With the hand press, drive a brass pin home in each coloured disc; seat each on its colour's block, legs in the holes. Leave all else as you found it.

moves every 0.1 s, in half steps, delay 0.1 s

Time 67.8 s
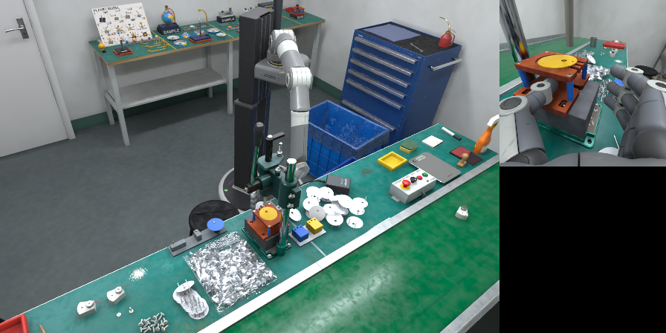C538 R525766528443511418418500557083t500446676i530552678m500552678r470552678e560666624

R503456503523496487500
R489452497526496484500
R481456493526494484500
R473466487525494484500
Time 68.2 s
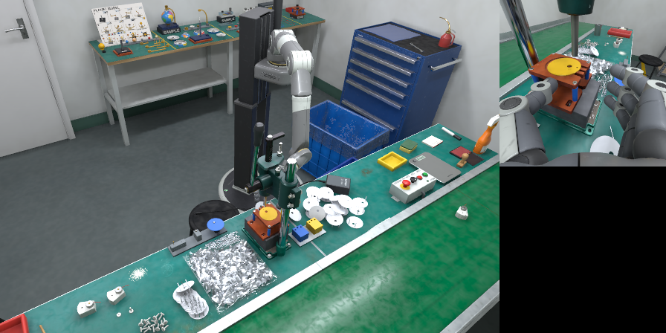C538 R526757529448530420416500554083t500446676i530552678m500552678r470552678e554644626

R465478481521496487500
R460490478516496491500
R460498477514496492500
R470500482510496493500
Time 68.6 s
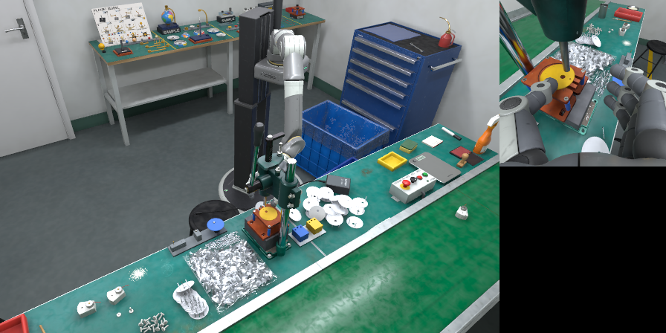C538 R518754525454546424414499551083t500446676i530552678m500552678r470552678e546636627

R480498489505498496500
hold
R498498499
hold
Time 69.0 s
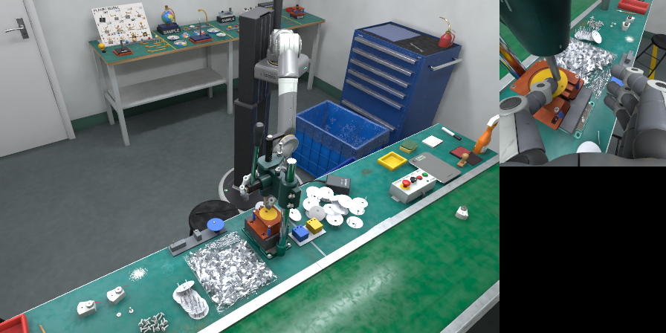C538 R515754523456550425413500550083t500445675i530552678m500552678r470552678e544636628

hold
R494504500t500500501
R491510497
R491510498501500498500
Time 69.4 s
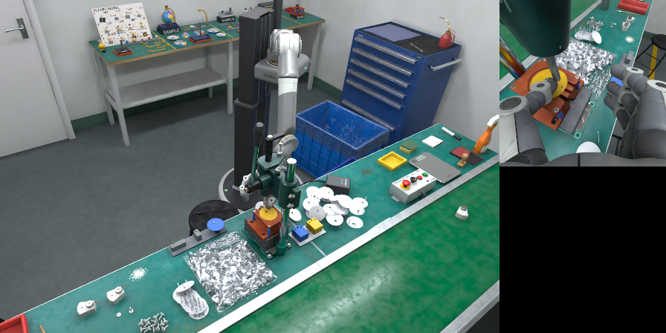C538 R514754523456549425413499550084t500445676i530552678m500552678r470552678e543637627

R496508501
R497504505500500500500
R494502508
R488502514t500500499
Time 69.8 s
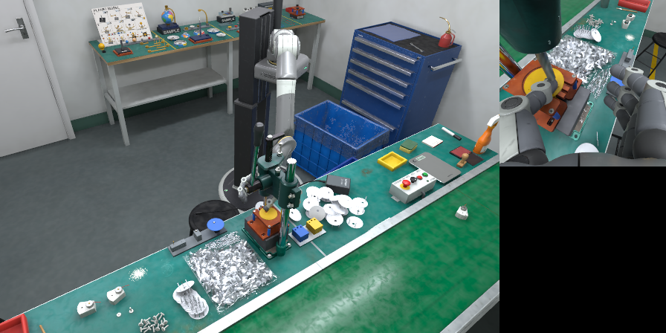C538 R512756523457550425413500550084t500445676i530552678m500552678r470552678e542637627

R483500520e480490504
R483500522
R485500521t500501500
R490502515
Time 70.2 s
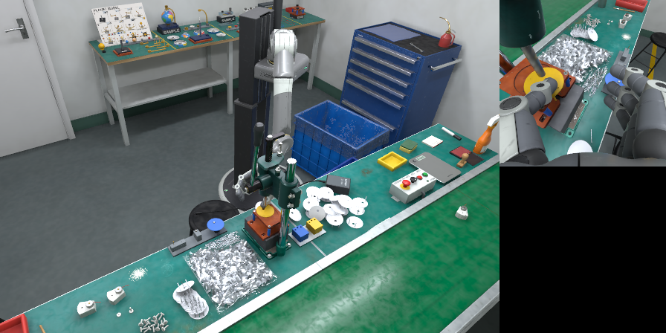C538 R509756527457550425413500550084t500445676i530552678m500552678r470552678e539635628

R493500511
R500500506
R506500505
R513500509
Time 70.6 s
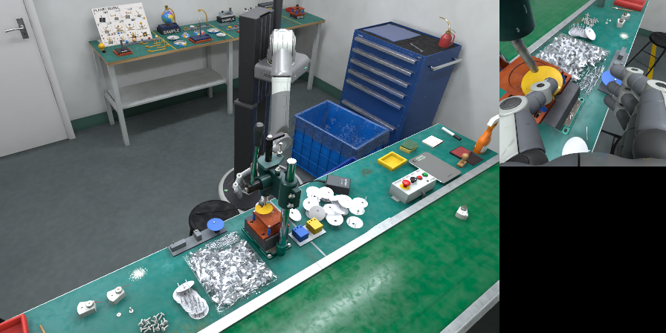C538 R508756529457550425413500550083t500445676i530552678m500552678r470552678e538634628

R519500513
R525500513
R527500513
R524500512
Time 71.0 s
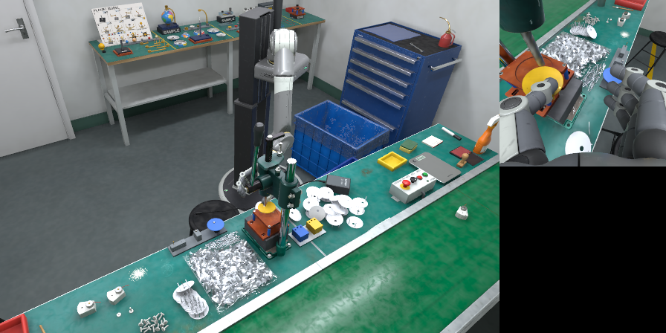C538 R513756532457550425413500550083t500446676i530552678m500552678r470552678e541633629

R519500507
R509494503
R504488501
R507486494504496499500
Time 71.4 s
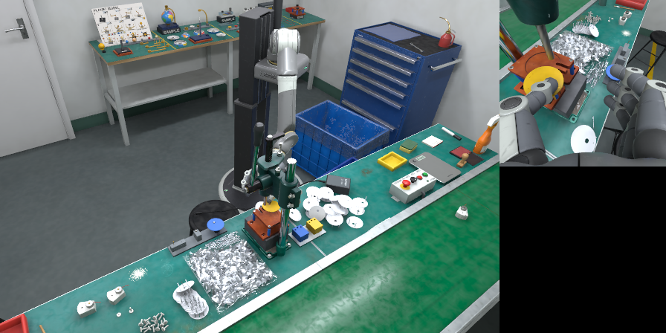C538 R516755533457550425413500550083t500446676i530552678m500552678r470552678e543631629

R514486485508492498500
R524492476512486497500
R533498469515482495500
R536500466517480493500
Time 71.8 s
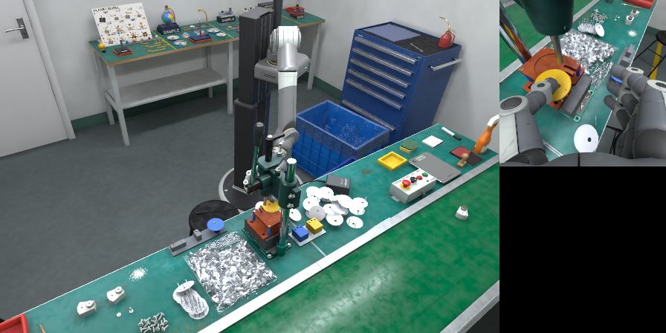C538 R520753529464556426410499543083t500446676i530552678m500552678r470552678e542628630

R535500464517478493500
R529500471515482495500
R523498479512486497500
R516498489
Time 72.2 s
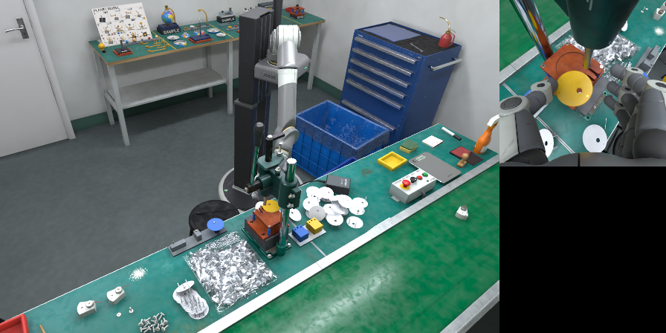C538 R528753522476566429405498530083t500446676i530552678m500552678r470552678e543628630

hold
hold
hold
R500506500
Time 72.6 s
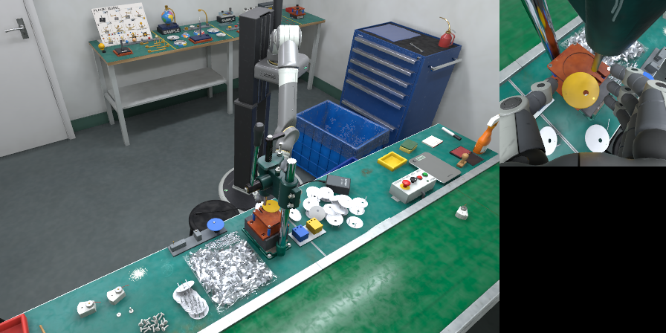C538 R529753521478567429404498528083t500446676i530552678m500552678r470552678e543628630

R502512499
R504516499
R504518499
R502518499
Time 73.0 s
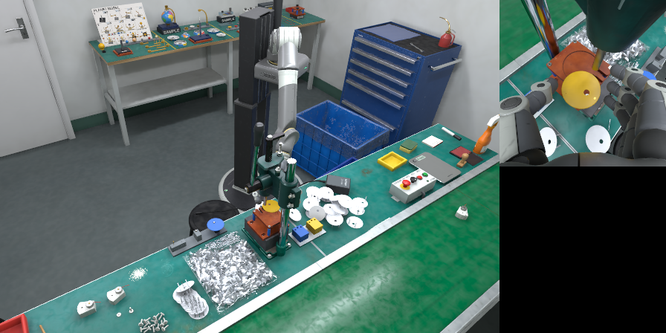C538 R529756521478567429404498528083t500446676i530552678m500552678r470552678e543631629

R502512499
hold
hold
Rt500504500i500496500m500496500r500496500
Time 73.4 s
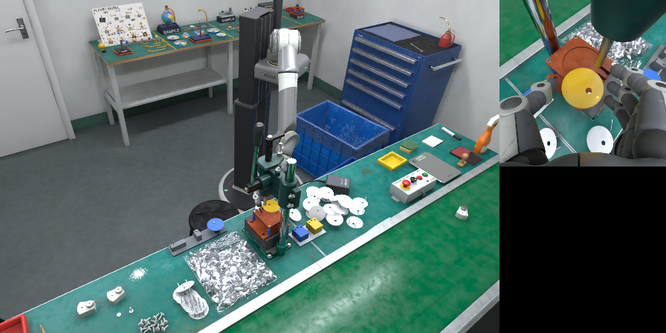C538 R530758521478567429404498528083t500446676i530552678m500552678r470552678e543632629

Rt500505500i500495500m500495500r500495500
Rt500505500i500495500m500495500r500495500
Rt500505500i500495500m500495500r500495500
Rt500505500i500495500m500495500r500495500
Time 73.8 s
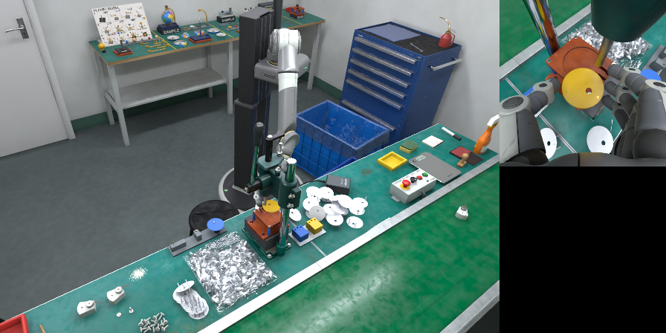C538 R530758521478567429404498528073t500451676i530547678m500547678r470547678e543632629

Rt500502500i500499500m500499500r500499500
Rt500505500i500498500m500498500r500498500
Rt500507499i500497499m500496499r500497499
hold
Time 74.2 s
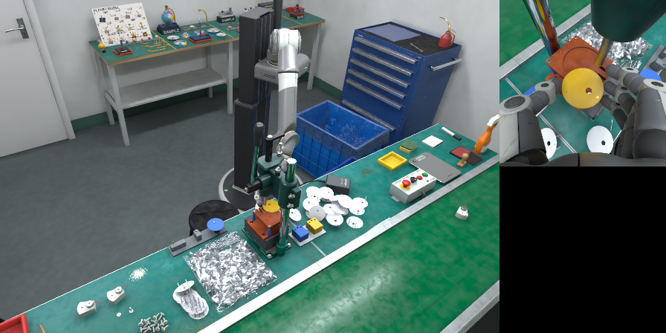C538 R530758521478567429404498528068t500454676i530544678m500546678r470544678e543632629

Rt500507499i500496500m500494499r500496500
Rm500492499
Rt500505500m500493500
Rt500503500m500494500
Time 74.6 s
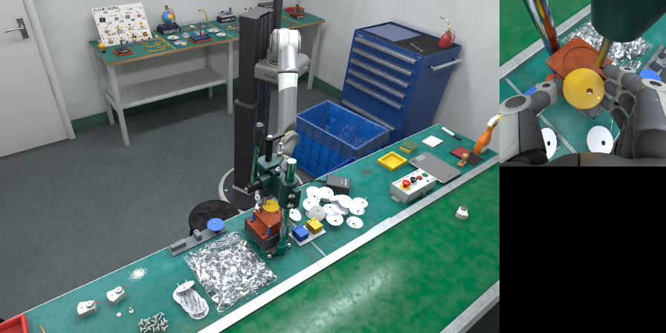C538 R530758521478567429404498528068t500455676i530540678m500546678r470540678e543632629

Rt500502500i500501500m500495500r500501500
R501494502t500501500i500502500r500502500
R504488505
R518486518500502500500t500501500m500496500
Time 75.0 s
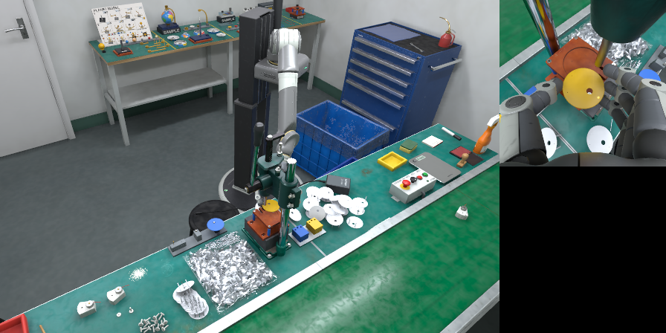C538 R530757521478567429404498528068t500455676i530541678m500546678r470541678e543631629

R536490529500504500500
R552496535500506500500
R560500534500506500500t500502500m500495499
R562508519500506500500e549502502
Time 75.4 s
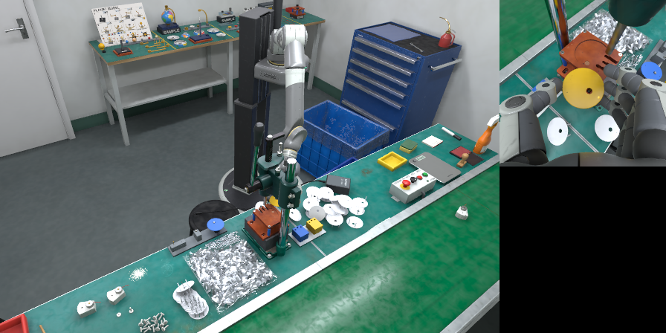C538 R540756528476567430405499531069t500454676i530541678m500546678r470541678e551627631

R561516501500506500500e554518499
R562522477500506500500t500503500e563538494
R564526462500506500500e563550494
R565528458500506500500t500504499m500495500e554558492
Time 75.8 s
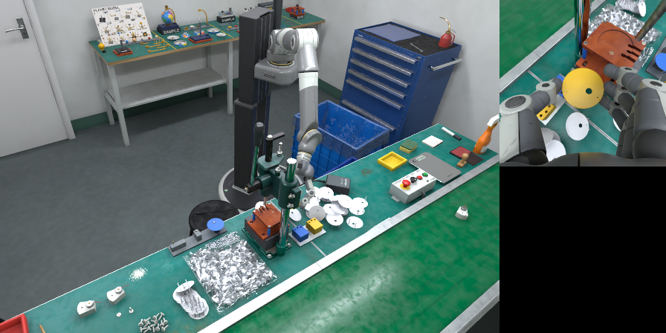C538 R554760524473567431407499536068t500454676i530541678m500545678r470541678e564634630

R558524458500506500500
R541518469
R526512482t500503500m500496500
R510504491500500500500
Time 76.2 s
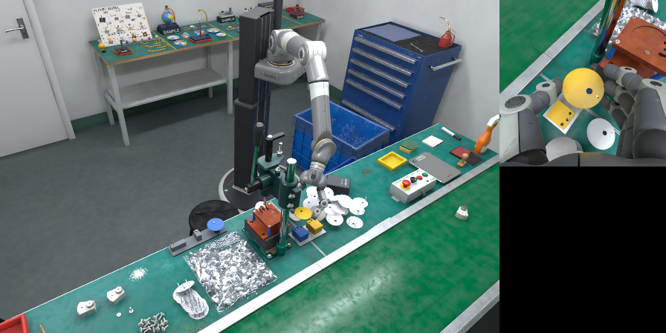C538 R564765517471567432408499538068t500454676i530541678m500546678r470541678e570644628

Rt500502500
hold
hold
R505500503
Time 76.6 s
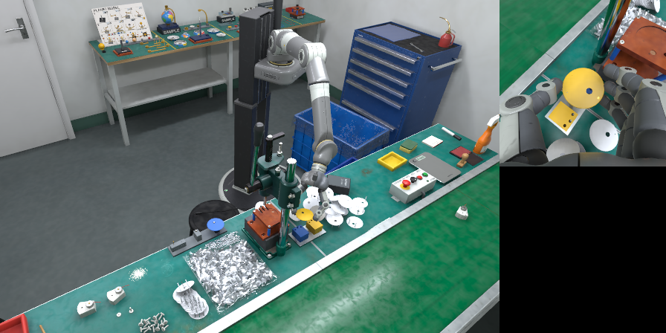C538 R564765517471567432408499538068t500454676i530541678m500546678r470541678e570645628

R514504504
R526510509500502500500
R536516514
R547520517
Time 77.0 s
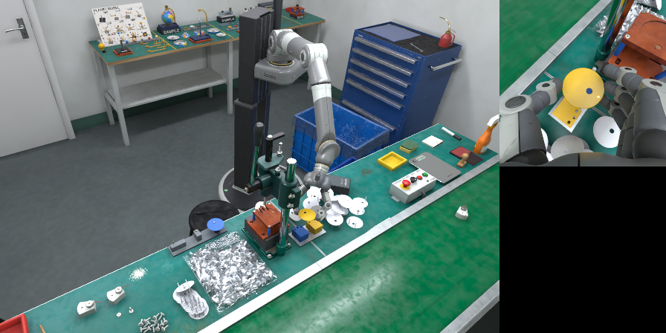C538 R569767518470567432408499539068t500454676i530541678m500546678r470541678e573646629

R551522518502502501500
R546526515
R533526511
R517526508
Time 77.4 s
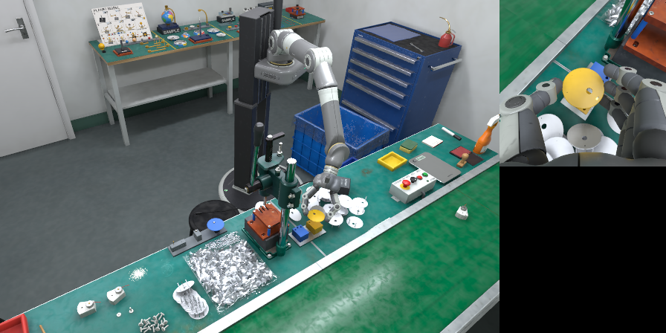C538 R579773522469568433408498540068t500454676i530541678m500546678r470541678e578652629

R507524504
R502518501
R500514500
R499510498
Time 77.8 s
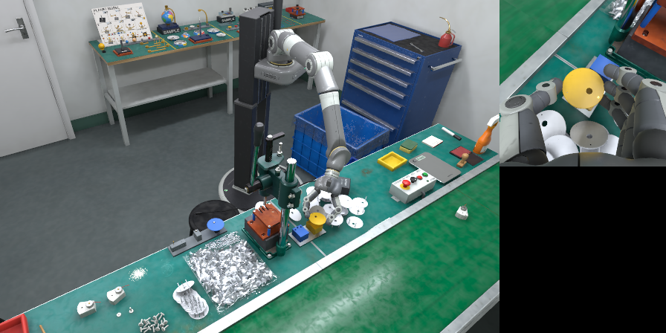C538 R580777522469568433408498540068t500454676i530541678m500546678r470541678e579656629

R500510500
R500508500
R500506500
R500504500
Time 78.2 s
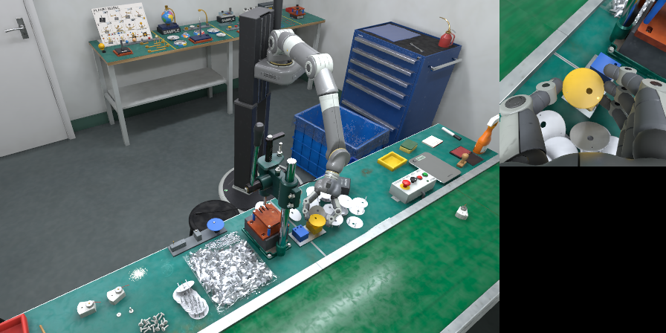C538 R580779522469568433408498540068t500454676i530541678m500546678r470542678e579657629

Rm500495499r500499500
R500500500
hold
R500500500t500503500
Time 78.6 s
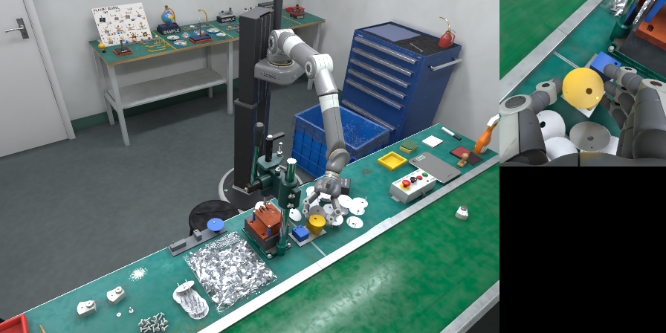C538 R580779522469568433408498540068t500454676i530541678m500546678r470542678e579658629

R500504500m500495500
R500508500
R500514500t500504499
R500516500
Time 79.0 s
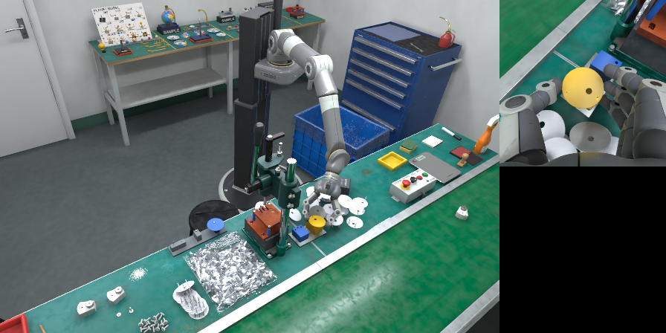C538 R580781522469568433408498540068t500454676i530541678m500545678r470542678e579659629

R500516500
R500510500t500503500m500497500
R500504500t500501500m500499500
Rt500499500i500501500m500501500r500501500
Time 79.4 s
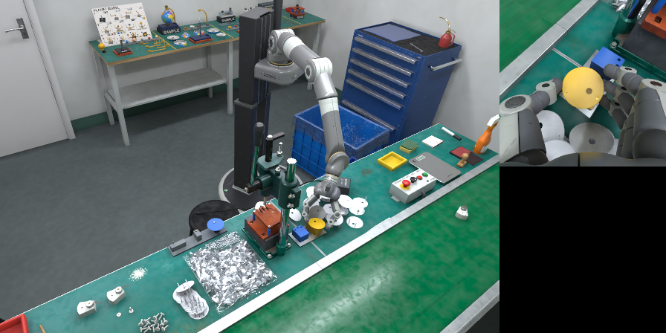C538 R580783522469568433408498540069t500454676i530541678m500546678r470542678e579662629

Rt500498500i500503500m500502500r500502500
Rt500497500i500504500m500504500r500504500
Rt500496500i500505500m500505500r500505500
Rt500495500i500507500m500506500r500507500
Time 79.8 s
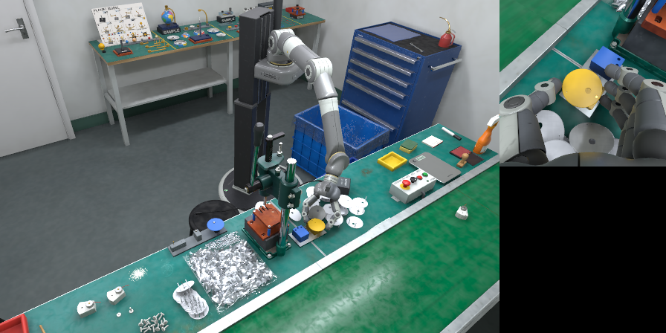C538 R580784522469568433408498540075t500451676i530545678m500549678r470545678e579662629

Rm500503500
Rm500499500
hold
hold
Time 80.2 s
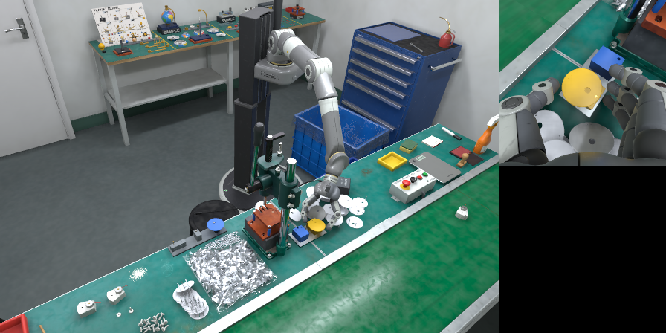C538 R580784522469568433408498540080t500448676i530550678m500551678r470550678e579662629

hold
hold
R500492500
R500482500
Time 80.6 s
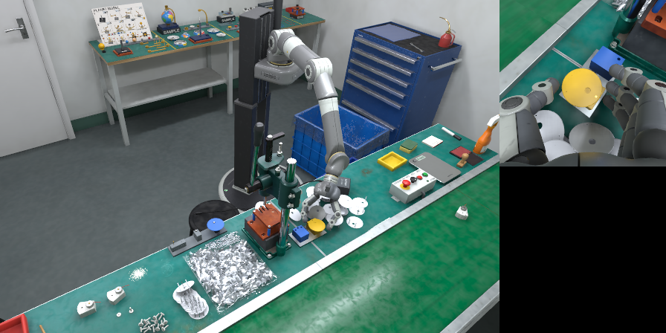C538 R580783522469568433408498540080t500448676i530550678m500551678r470550678e579661629

R499470502
R498464509
R501460525498498501500
R504458541496496499500
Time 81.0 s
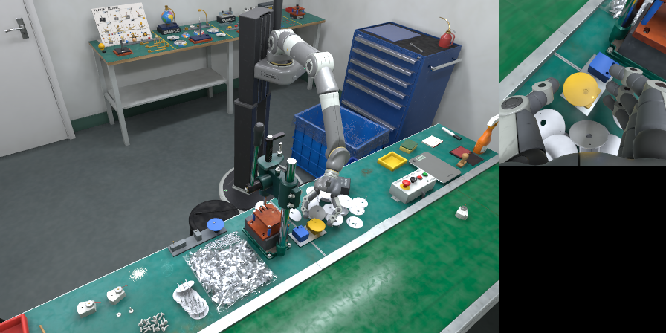C538 R580775524470567432408498539080t500448676i530550678m500551678r470550678e581652630

R505460551494494500500e516432520
R503464553494494502500
R504474541496496501500
R501484525
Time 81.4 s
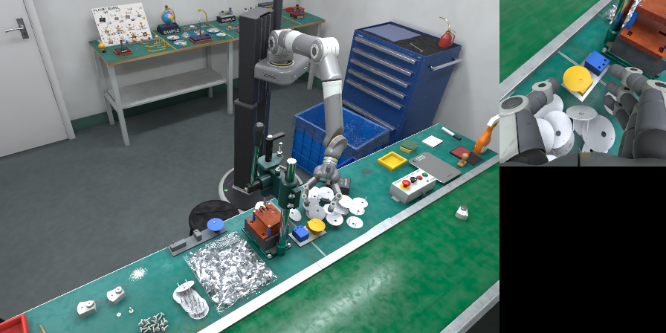C538 R581767535473564428406500535080t500448676i530550678m500551678r470550678e584639634

R499494511500500500500
hold
hold
hold
Rr500501500
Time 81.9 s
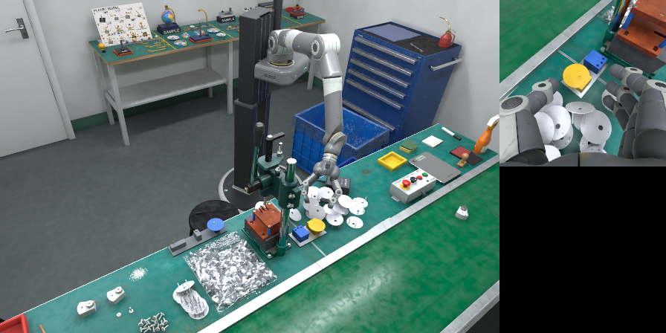C538 R581767536473564428406500535080t500448676i530550678m500551678r470550678e584637635

Rt500494502i500512502m500506501r500512502
Rt500481504i500535500m500519503r500534500
Rt500472503i500552492m500530501r500552492
Rt500470499i500556480m500531498r500552483
